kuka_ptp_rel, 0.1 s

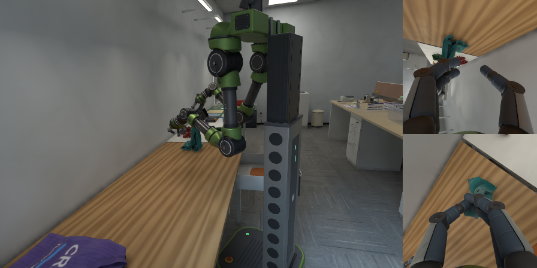R joints 15 19 109 48 -87 108, 655 -265 1103, 50 4 -86, -38 -89 -26, 0, tips 0 -5 145, 12 -2 146, -12 4 147. L joints -12 -10 126 -12 -56 -104, 541 79 1038, 52 -57 -63, 73 68 -1, 37, tips 0 28 146, 12 -26 147, -12 -26 146. Torso joints 698. Base. Camera -444 1118 1411, 58 -77 -27, -80 -59 -6

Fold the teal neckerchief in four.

R: PTP_REL {A1 -0.97, A2 0.41, A3 1.39, A4 -0.53, A5 -0.38, A6 -0.05}
L: PTP_REL {A1 0.66, A2 0.11, A3 0.08, A4 1.76, A5 0.18, A6 -0.95}
L: GRIP(37.0)
